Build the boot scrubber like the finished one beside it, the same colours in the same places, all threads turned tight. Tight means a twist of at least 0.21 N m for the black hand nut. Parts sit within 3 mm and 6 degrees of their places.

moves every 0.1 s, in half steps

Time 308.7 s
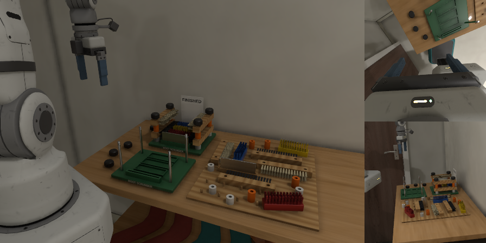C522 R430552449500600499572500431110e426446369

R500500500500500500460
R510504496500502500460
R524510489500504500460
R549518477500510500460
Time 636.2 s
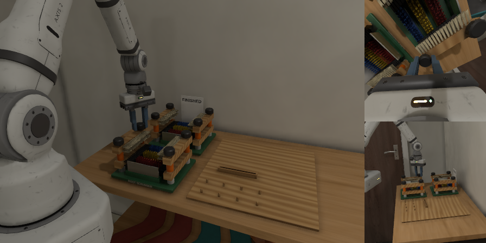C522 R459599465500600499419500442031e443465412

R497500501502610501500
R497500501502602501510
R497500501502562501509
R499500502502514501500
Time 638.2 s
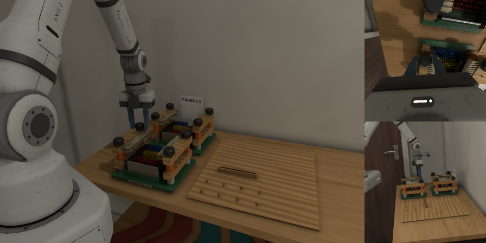C522 R459599466500600500599500490040e443465412

R500500500500392500500
R500500500500392500500
R498498499501390498500
R500498500501390498500
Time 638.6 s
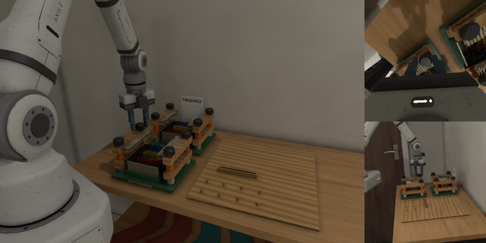C522 R458598466500600501575500566040e443465412

R500500500498392499500
R500500500498392499500
R500500500500392500500
R500498500501392498500
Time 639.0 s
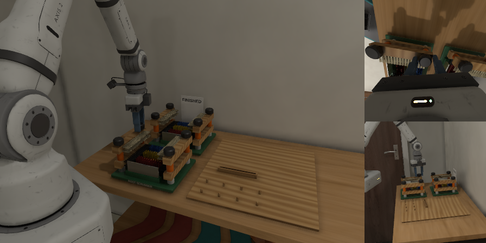C522 R459599466500600500514500599040e443465412

R500500500501390498500
R500500500500390500500
R501500498500392500500
R500500500500398500460
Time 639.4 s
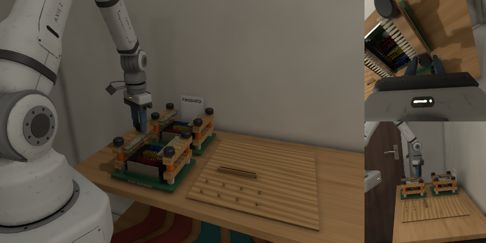C522 R459599465500600500430500571040e443465412

R500500500500436500500
R500500500500476500500
hold
hold
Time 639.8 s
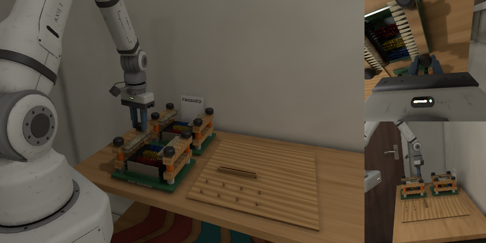C522 R459599466500600500417500556030e443465412

hold
hold
R498498499500546500500
R498498499500592500500
R498498499500608500500
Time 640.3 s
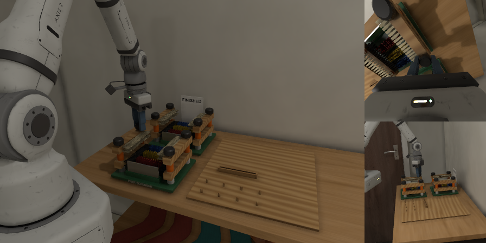C522 R459599466500600500449500586030e443465412

R500498500500608500500
R500498500502610501500
R500498500502610501500
R498498499502610501500
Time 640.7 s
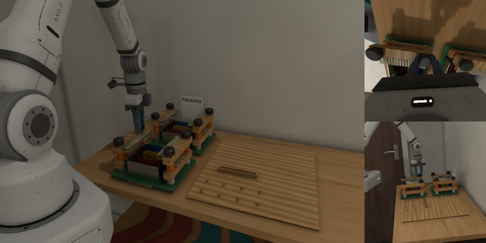C522 R459599466500600500518500598030e443465412

R498498499502610501500
R498498499502608501500
R498498499502608501500
R498498499502610501500
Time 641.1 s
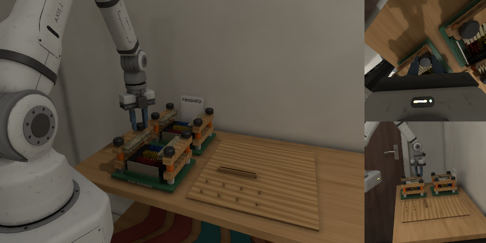C522 R459599466500600500589500545030e443465412

R498498499502610501500
R498498499502610501500
R498498499502610501500
R498498499502610501500
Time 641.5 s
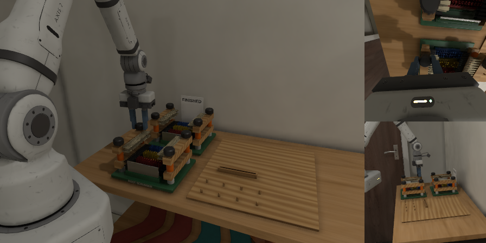C522 R459599466500600500597500475030e443465412

R498498499501610503500
R498498499501610503500
R498498499501610503500
R498498499502610501500
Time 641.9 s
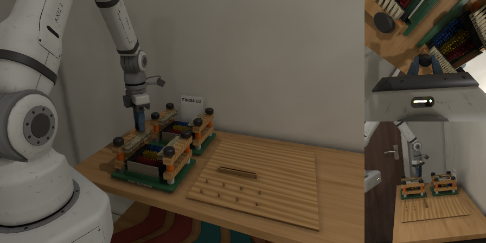C522 R459599466500600500547499412030e443465412

R498498499502610501500
R498498499502608501500
R498498499502608501500
R498498499502610501500
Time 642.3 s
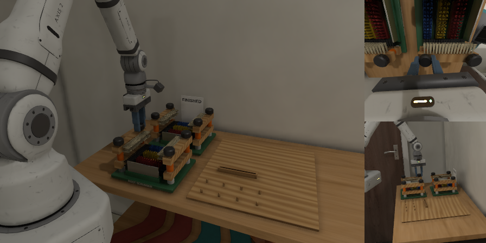C522 R459599466500600499468499405030e443465412

R498498499502610501500
R498498499502610501500
R498498499502610501500
R498498499502610501500
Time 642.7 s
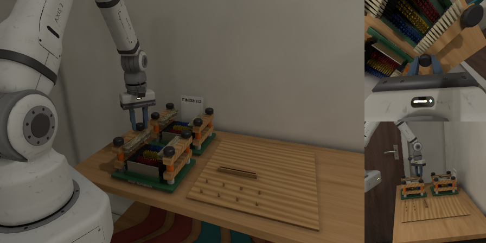C522 R459599466500600499405500469030e443465412

R498498499502602501510
R498498499502564501500
R498498499500514500500
R500500500501458498500
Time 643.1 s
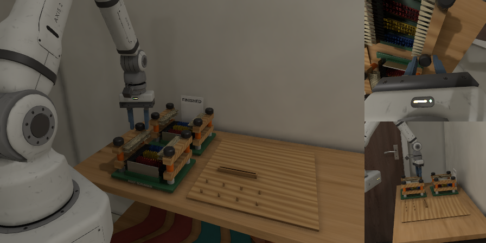C522 R458599465500600500400500501040e443465412

R500500500501416498500
R500500500500400500500
R500500500500396500500
R500500500500396500500
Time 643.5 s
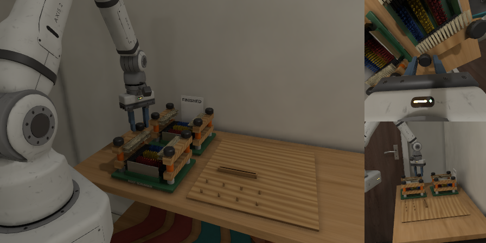C522 R459599466500600500420500440040e443465412

R500500500500396500500
R500498500500396500500
R500500500500396500500
R500500500500396500500
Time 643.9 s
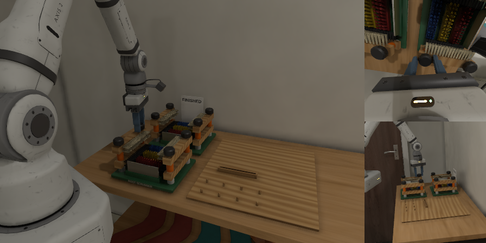C522 R459599466500600500495500400040e443465412

R501500498500396500500
R500498500501396498500
R500498500501396498500
R498500499498396499500
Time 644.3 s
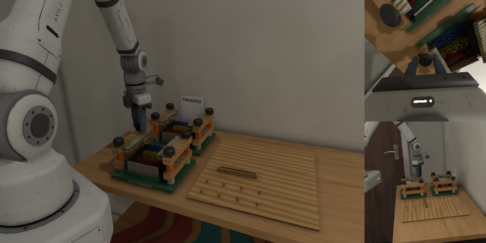C522 R459599466500600500567500426040e443465412

R500500500498398499500
R500500500500398500500
R500500500501396498500
R500500500501396498500
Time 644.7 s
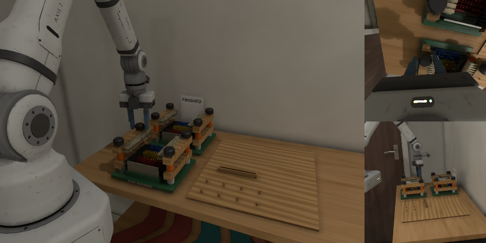C522 R459599466500600500600500494040e443465412

R500500500500396500500
R501500498500396500500
R501500498500396500500
R500498500499396497500
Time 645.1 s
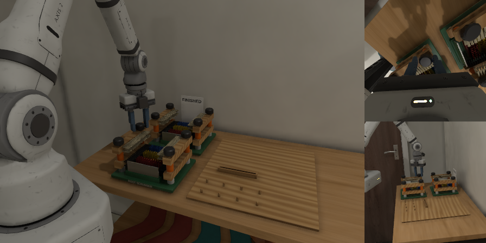C522 R459599465500600500575500566040e443465412

R500498500501396498500
R500500500500396500500
R500500500500404500460
R500500500500438500500
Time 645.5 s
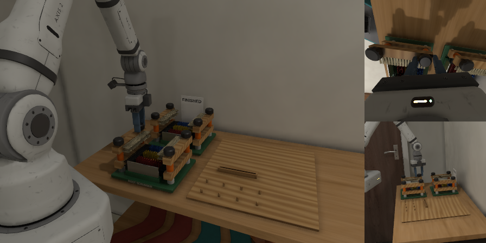C522 R459599466500600500512500599040e443465412

R498500499500476500500
hold
hold
hold
hold
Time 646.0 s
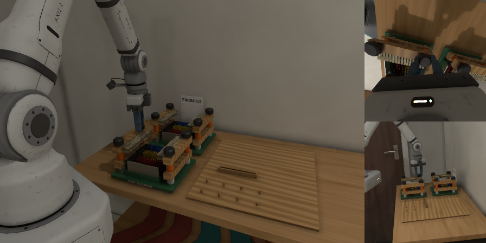C522 R459599466500600500507500600030e443465412

R500500500500542500500
R500500500500584500500
R500500500500600500500
R498500499500600500500
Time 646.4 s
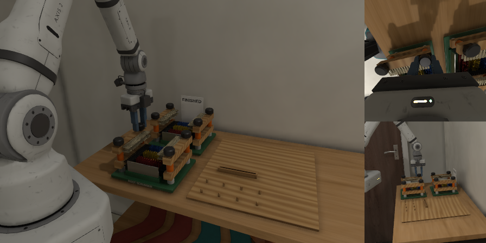C522 R459599466500600500554500584030e443465412

R498500499500602500500
R498500499500602500500
R498500499499600502500
R498500499499600502500
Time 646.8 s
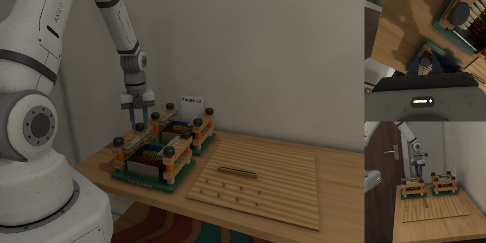C522 R459599466500600500599500515030e443465412

R498500499501602503500
R498500499501602503500
R498500499501600503500
R498500499501600503500
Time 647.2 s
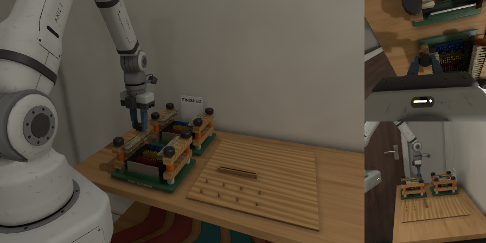C522 R459599466501600500582499443030e443465412

R498500499501602503500
R498500499501602503500
R498500499502600501500
R498500499502600501500
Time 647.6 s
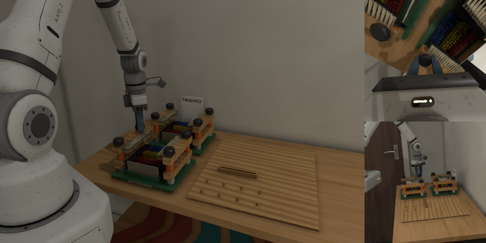C522 R459599466501600499521499402030e443465412

R498500499502602501500
R498500499502602501500
R498500499502604501500
R500500500502598501500
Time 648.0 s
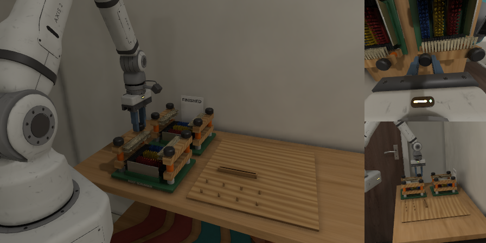C522 R458599466500600500449500414031e443465412

R501500498502562501500
hold
R501498498500506500500
hold
hold
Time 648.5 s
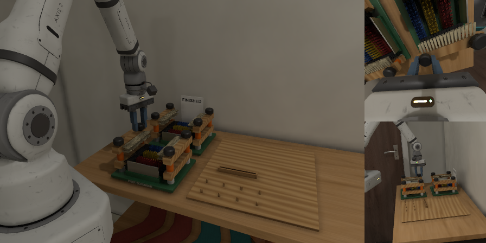C522 R459599466500600500435500424030e443465412

R501498498499548502500
R501498498499586502500
R498498499500566500500
R498500499501528498500
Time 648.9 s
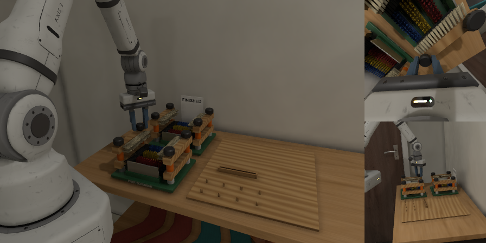C522 R459599466500600500411500455032e443465412

hold
R498500499500502500500
R498500499500508500500
R498500499500546500500
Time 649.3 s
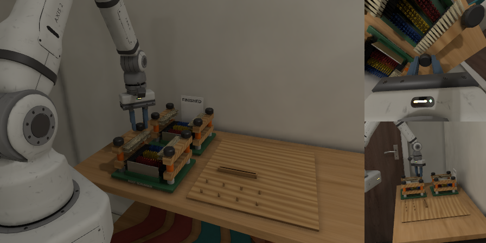C522 R459599466500600500409500458031e443465412

R498500499500580500500
R499500497500562500500
R499500497500526500500
hold
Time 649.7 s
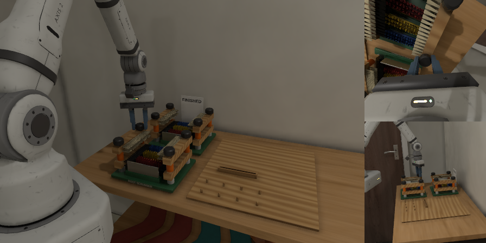C522 R459599466500600500400500497030e443465412

hold
R498498499500502500510
R498496499
hold
hold
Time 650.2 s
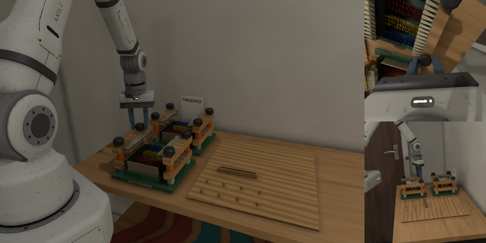C522 R458599466500600500400500498039e443465412

hold
hold
hold
hold
R500482500
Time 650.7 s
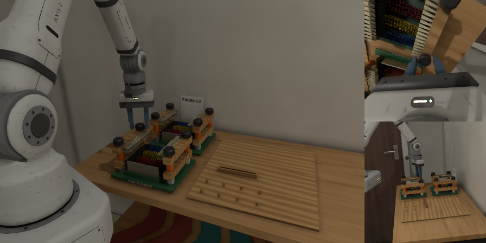C522 R458599466500600500400500498040e442465412

R501462498500500500530
R498446490
R493438480
R489432465
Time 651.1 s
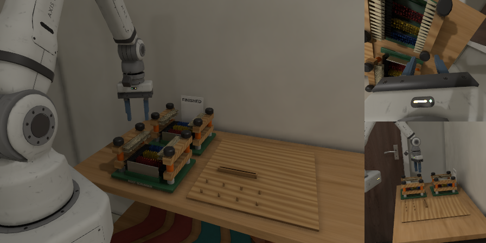C522 R458590464500600500400500498048e440460404

R485430452
R485440452
R487456460
R491474470499500502500
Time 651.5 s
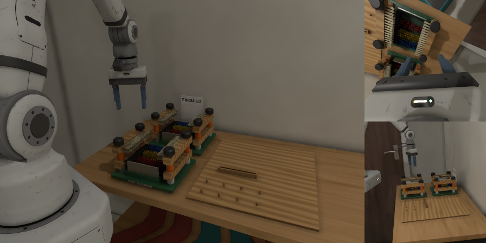C522 R455575454501600500400501498070e436452389

R493486480
R498496490
R499500497
hold
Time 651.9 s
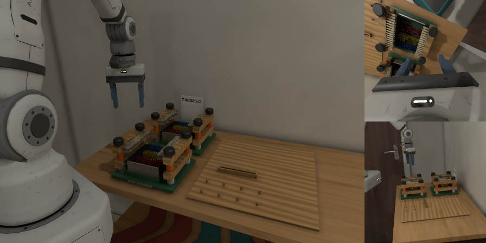C522 R454574451500600500400500498070e435451386

hold
hold
hold
hold
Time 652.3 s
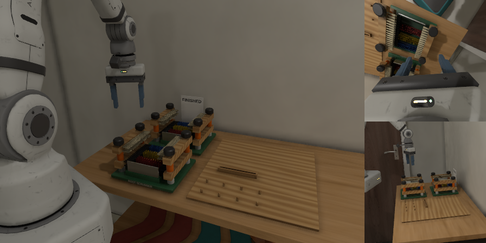C522 R454574451500600500400500498070e435451386

hold
hold
hold
hold
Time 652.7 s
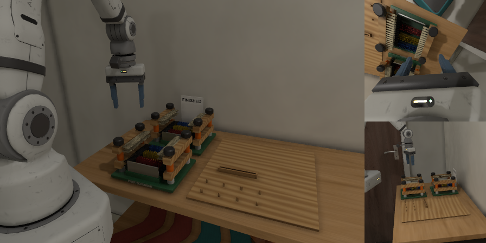C522 R454574451500600500400500498070e435451386

done
